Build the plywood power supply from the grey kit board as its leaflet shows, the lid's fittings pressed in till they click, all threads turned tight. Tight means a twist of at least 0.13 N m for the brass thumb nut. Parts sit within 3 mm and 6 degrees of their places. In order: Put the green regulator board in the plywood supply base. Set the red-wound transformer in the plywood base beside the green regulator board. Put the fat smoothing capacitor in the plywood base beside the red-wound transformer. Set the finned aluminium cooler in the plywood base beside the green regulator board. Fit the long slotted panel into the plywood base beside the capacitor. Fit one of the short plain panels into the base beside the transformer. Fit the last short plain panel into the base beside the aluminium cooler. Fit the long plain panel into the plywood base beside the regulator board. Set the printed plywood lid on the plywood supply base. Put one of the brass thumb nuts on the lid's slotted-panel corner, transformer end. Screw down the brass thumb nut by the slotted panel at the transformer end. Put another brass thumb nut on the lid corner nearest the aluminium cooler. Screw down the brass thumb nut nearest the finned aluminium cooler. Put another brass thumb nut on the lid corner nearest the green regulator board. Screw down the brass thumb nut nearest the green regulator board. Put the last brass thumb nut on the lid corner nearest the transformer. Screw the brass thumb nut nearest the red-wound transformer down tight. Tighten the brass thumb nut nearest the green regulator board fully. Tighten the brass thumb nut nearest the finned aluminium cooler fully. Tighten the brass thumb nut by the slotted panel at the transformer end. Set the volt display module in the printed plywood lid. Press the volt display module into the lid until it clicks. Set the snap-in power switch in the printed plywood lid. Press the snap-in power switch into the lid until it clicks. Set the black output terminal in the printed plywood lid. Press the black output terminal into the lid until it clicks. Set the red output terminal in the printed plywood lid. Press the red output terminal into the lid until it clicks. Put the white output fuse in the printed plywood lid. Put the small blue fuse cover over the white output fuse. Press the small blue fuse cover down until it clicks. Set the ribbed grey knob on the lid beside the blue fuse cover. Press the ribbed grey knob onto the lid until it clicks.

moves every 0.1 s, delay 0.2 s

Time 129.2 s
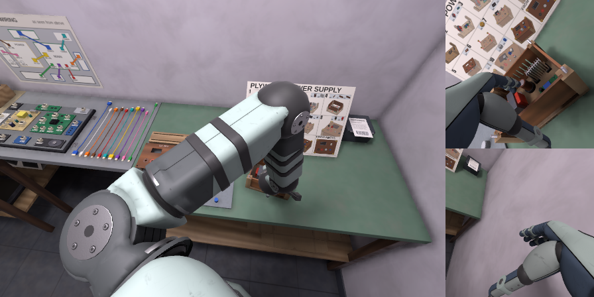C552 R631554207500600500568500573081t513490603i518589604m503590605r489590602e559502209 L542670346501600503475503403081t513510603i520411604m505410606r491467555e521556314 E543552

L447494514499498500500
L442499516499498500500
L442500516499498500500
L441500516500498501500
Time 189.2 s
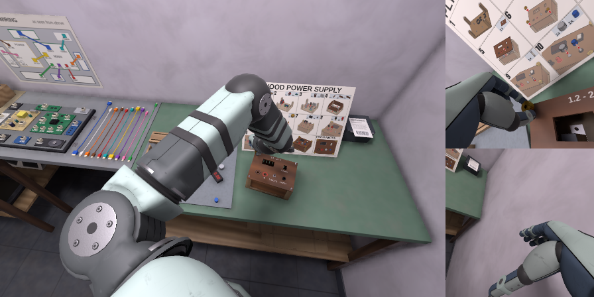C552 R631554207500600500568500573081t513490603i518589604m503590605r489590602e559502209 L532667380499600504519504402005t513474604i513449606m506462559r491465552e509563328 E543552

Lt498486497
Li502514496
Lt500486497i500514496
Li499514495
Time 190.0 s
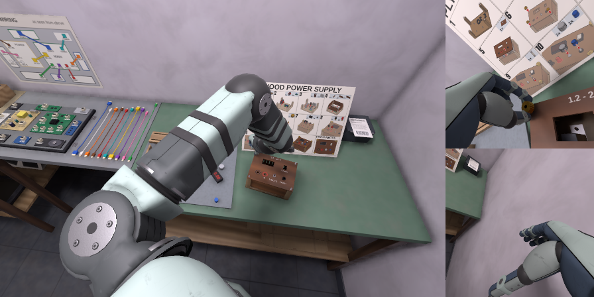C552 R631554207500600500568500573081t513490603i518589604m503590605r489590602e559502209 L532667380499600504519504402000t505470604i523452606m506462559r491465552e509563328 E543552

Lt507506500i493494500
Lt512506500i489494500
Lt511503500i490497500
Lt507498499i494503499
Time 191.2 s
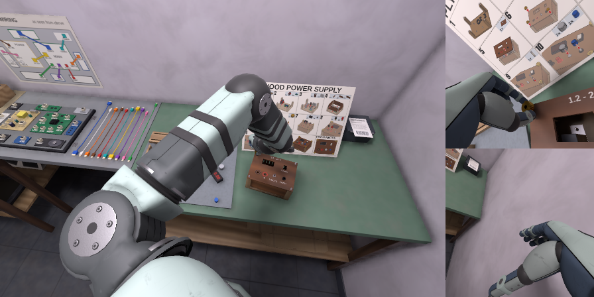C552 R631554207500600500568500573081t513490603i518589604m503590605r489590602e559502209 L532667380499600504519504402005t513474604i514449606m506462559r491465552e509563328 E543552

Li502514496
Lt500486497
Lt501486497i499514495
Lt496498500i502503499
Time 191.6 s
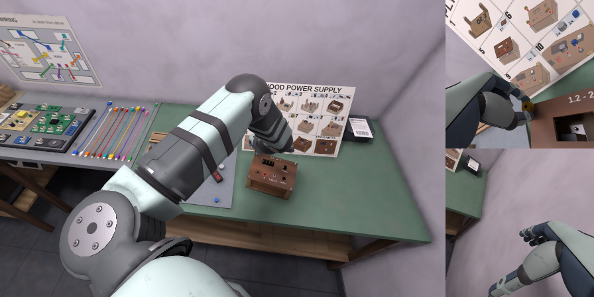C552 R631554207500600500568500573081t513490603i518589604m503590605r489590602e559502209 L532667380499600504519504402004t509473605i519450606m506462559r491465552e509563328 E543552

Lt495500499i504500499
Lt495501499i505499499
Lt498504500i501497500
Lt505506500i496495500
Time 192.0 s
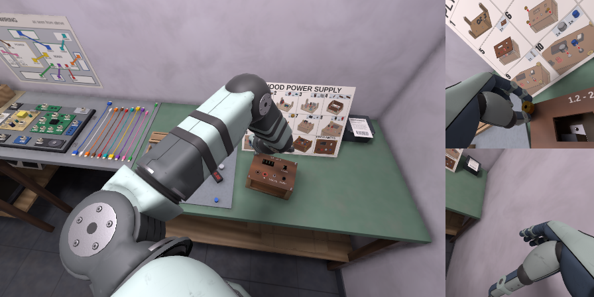C552 R631554207500600500568500573081t513490603i518589604m503590605r489590602e559502209 L532667380499600504519504402001t504471605i523452606m506462559r491465552e509563328 E543552

Lt510507500i490494500
Lt512505500i488496500
Lt509500500i492500500
Lt505493499i497507499
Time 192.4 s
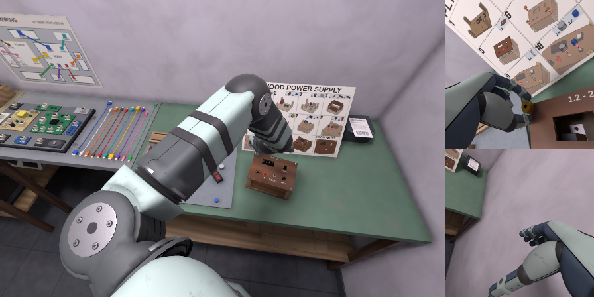C552 R631554207500600500568500573081t513490603i518589604m503590605r489590602e559502209 L532668380499600504519504402009t506476604i521447606m506462559r491465552e509563328 E543552

Lt502487497i501513497
Lt501486497i502514497
Lt498489497i502513496
Lt497489497
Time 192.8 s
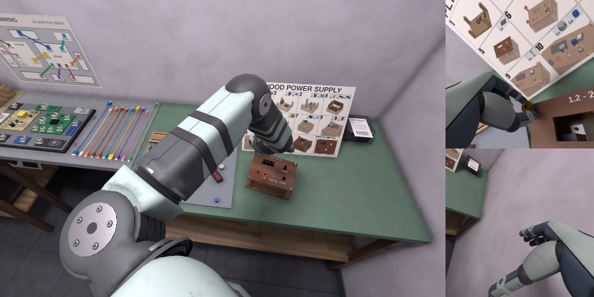C552 R631554207500600500568500573081t513490603i518589604m503590605r489590602e559502209 L532667380499600504519504402006t515474604i513449606m506462559r491465552e509563328 E543552

Lt497488497i502513496
Lt498487497i503513496
hold
Lt499486497i503513496
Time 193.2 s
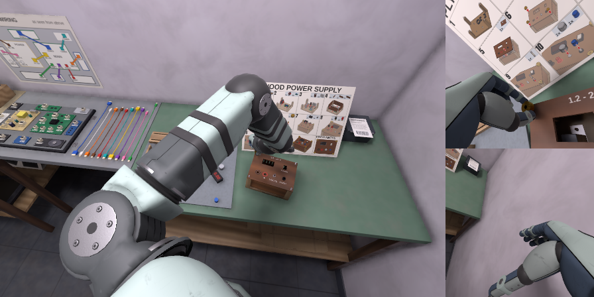C552 R631554207500600500568500573081t513490603i518589604m503590605r489590602e559502209 L532667380499600504519504402005t512474604i514450606m506462559r491465552e509563328 E543552

Lt499486497i501514495
Lt500486497
Lt502486497i498514495
Lt496499500i503501500
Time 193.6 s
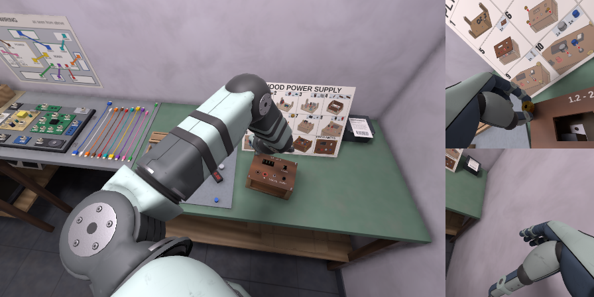C552 R631554207500600500568500573081t513490603i518589604m503590605r489590602e559502209 L532667380499600504519504402002t507472605i521451606m506462559r491465552e509563328 E543552

Lt495502500i505499500
Lt496503500i503498500
Lt501505499i498496499
Lt508507500i492494500
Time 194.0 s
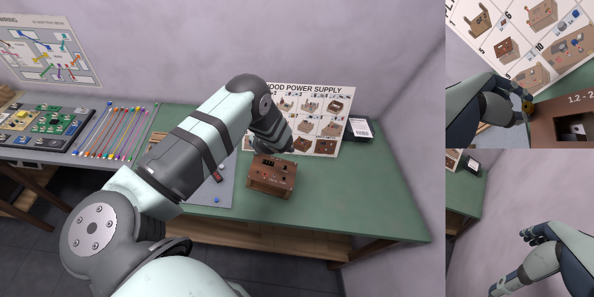C552 R631554207500600500568500573081t513490603i518589604m503590605r489590602e559502209 L532667380499600504519504402002t502471605i525452606m506462559r491465552e509563328 E543552

Lt512506500i488495500
Lt511503500i491498500
Lt506496499i495504499
Lt503489498i500511498
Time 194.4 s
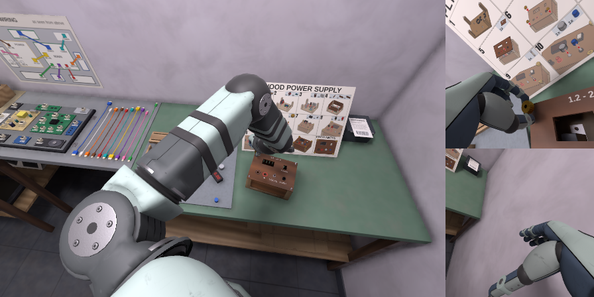C552 R631554207500600500568500573081t513490603i518589604m503590605r489590602e559502209 L532667380499600504519504402011t511478605i516446606m506462559r491465552e509563328 E543552

Lt501486497i501514497
Lt498488497i502513496
hold
Lt498488497i503513496
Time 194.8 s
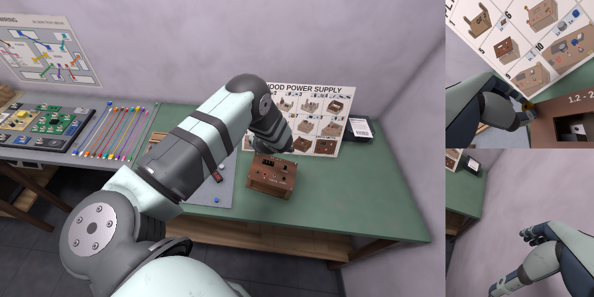C552 R631554207500600500568500573081t513490603i518589604m503590605r489590602e559502209 L532667380499600504519504402006t514474604i513449606m506462559r491465552e509563328 E543552

Lt498488497
Lt498487497i503513496
Lt498486497
Lt499486497i501514495
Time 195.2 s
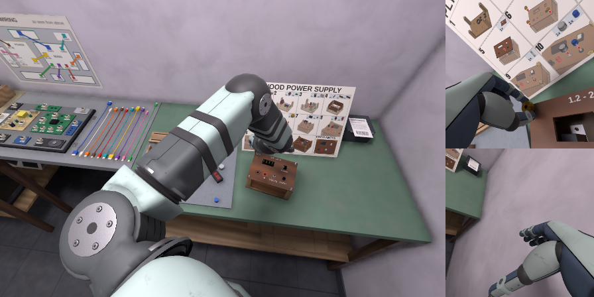C552 R631554207500600500568500573081t513490603i518589604m503590605r489590602e559502209 L532667380499600504519504402005t512474604i516450606m506462559r491465552e509563328 E543552

Lt500486497i500514495
hold
Lt496498500i503503500
Lt495501500i504500500
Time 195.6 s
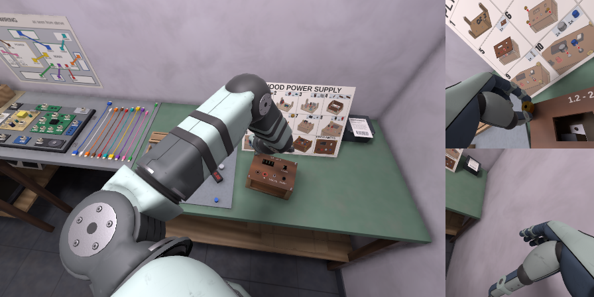C552 R631554207500600500568500573081t513490603i518589604m503590605r489590602e559502209 L532667380499600504519504402002t506471605i521451606m506462559r491465552e509563328 E543552

Lt496502500i504499500
Lt500504499i500496499
Lt506506500i494494500
Lt511507500i489494500
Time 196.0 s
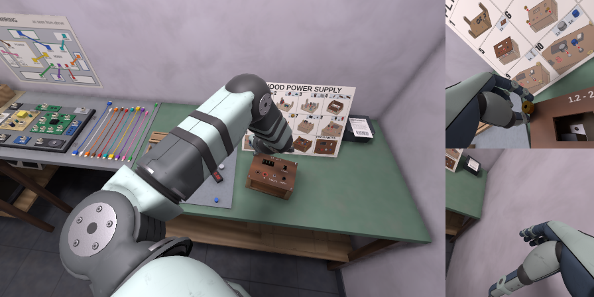C552 R631554207500600500568500573081t513490603i518589604m503590605r489590602e559502209 L532667380499600504519504402002t502472605i526452606m506462559r491465552e509563328 E543552

Lt512505500i489496500
Lt508499499i493502499
Lt504492498i498509498
Lt501486497i501514497
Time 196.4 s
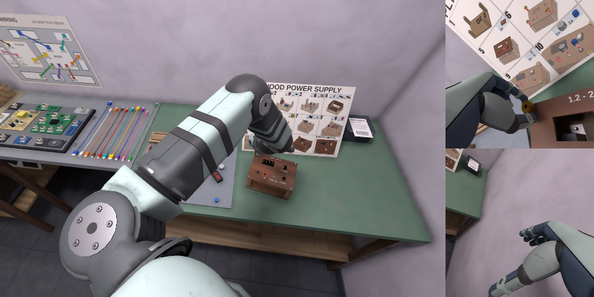C552 R631554207500600500568500573081t513490603i518589604m503590605r489590602e559502209 L532667380499600504519504402012t513478604i515445606m506462559r491465552e509563328 E543552

Lt498487498i502514497
hold
Lt498488497
Lt498488496i503513495
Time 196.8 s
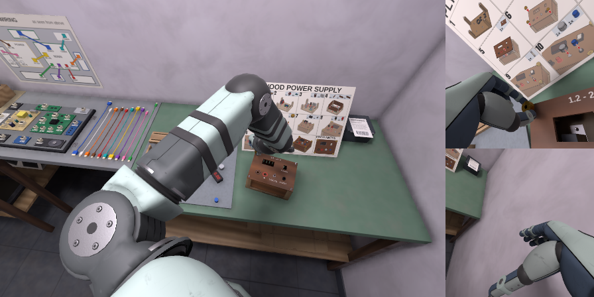C552 R631554207500600500568500573081t513490603i518589604m503590605r489590602e559502209 L532667380499600504519504402006t514474604i514449606m506462559r491465552e509563328 E543552

Lt498487496
Li503514495
Lt499486497
Li501514495
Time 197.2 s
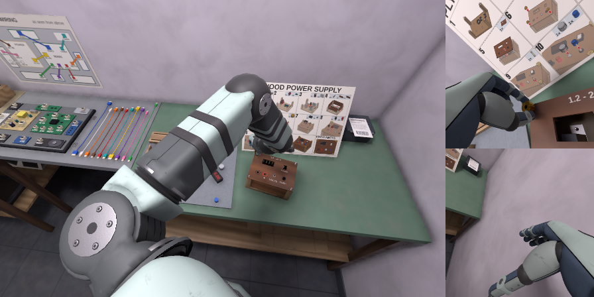C552 R631554207500600500568500573081t513490603i518589604m503590605r489590602e559502209 L532667380499600504519504402005t511473604i517450606m506462559r491465552e509563328 E543552

Lt501486498i500514496
Lt496497500i503503500
Lt495500500i503501500
Lt495501499i504499499
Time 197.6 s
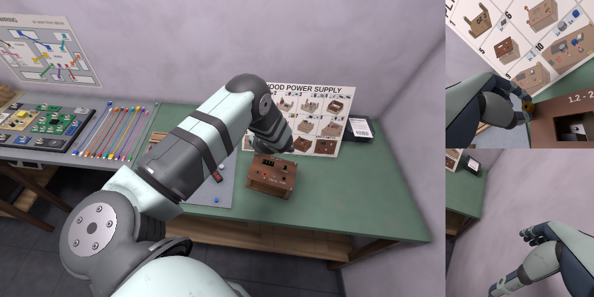C552 R631554207500600500568500573081t513490603i518589604m503590605r489590602e559502209 L532667380499600504519504402001t506471605i522452606m506462559r491465552e509563328 E543552

Lt498503499i502498499
Lt503506500i497495500
Lt509507500i491494500
Lt512505500i488495500
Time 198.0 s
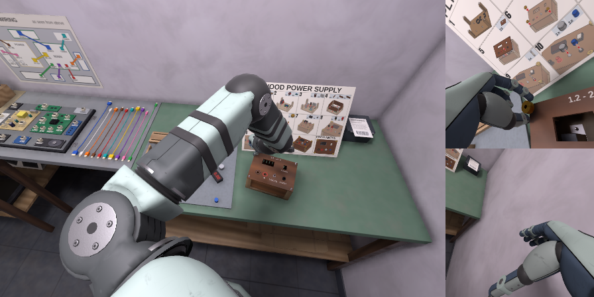C552 R631554207500600500568500573081t513490603i518589604m503590605r489590602e559502209 L532668380499600503519504402003t502473604i526451605m506462559r491465552e509563328 E543552

Lt510501500i491499500
Lt505495499i495506499
Lt502488498i500512498
Lt501486497i502514496
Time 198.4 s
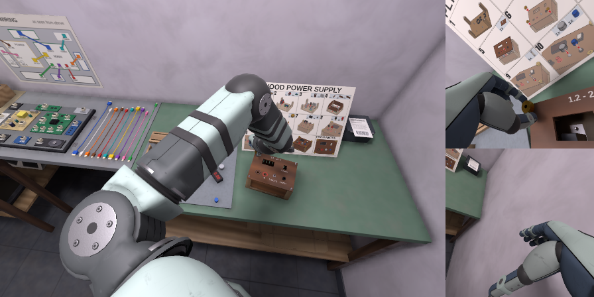C552 R631554207500600500568500573081t513490603i518589604m503590605r489590602e559502209 L532667380499600504519504402011t514478604i514446606m506462559r491465552e509563328 E543552

Lt498488497i502513496
Li502513496
Lt498488497i503513496
Lt498488497
Lt498487497i503513496
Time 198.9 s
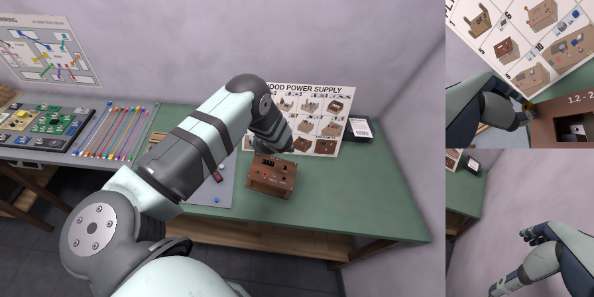C552 R631554207500600500568500573081t513490603i518589604m503590605r489590602e559502209 L532667380499600504519504402005t513474604i513449606m506462559r491465552e509563328 E543552

Lt498486497i502514496
Lt499486497
Lt500486497i500514495
Lt502486497i499514495
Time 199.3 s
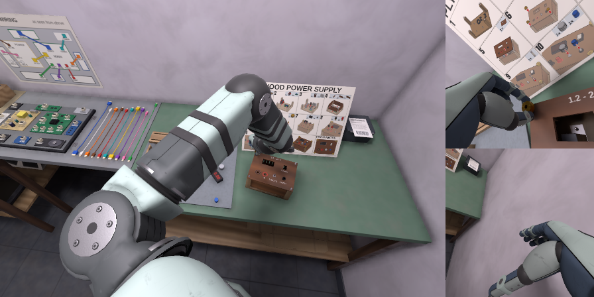C552 R631554207500600500568500573081t513490603i518589604m503590605r489590602e559502209 L532667380499600504519504402004t509473605i519450607m506462559r491465552e509563328 E543552

Lt496499500i504502499
Lt495501499i505499499
Lt496503500
Lt501505500i499496500
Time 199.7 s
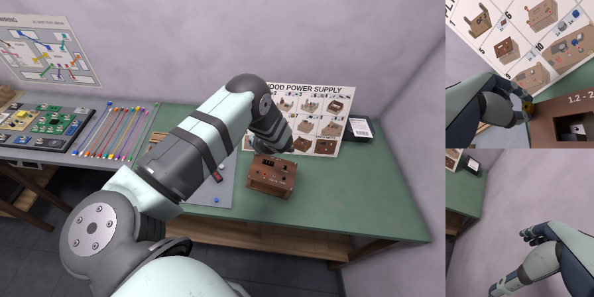C552 R631554207500600500568500573081t513490603i518589604m503590605r489590602e559502209 L532667380499600504519504402001t504471605i524452606m506462559r491465552e509563328 E543552

Lt507507500i493494500
Lt511506500i488494500
Lt511503500i489497500
Lt507497499i494503499
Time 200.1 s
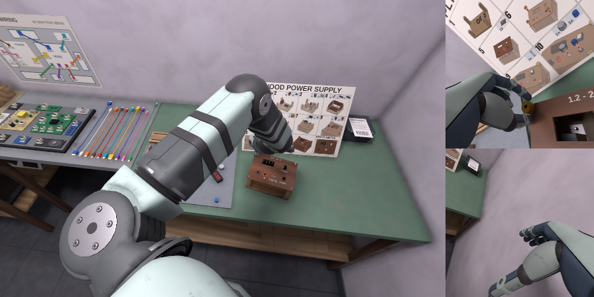C552 R631554207500600500568500573081t513490603i518589604m503590605r489590602e559502209 L532668380499600504519504402009t506476605i521447606m506462559r491465552e509563328 E543552

Lt503490498i499510498
Lt501486497i501514497
Lt498488497i502513497
hold
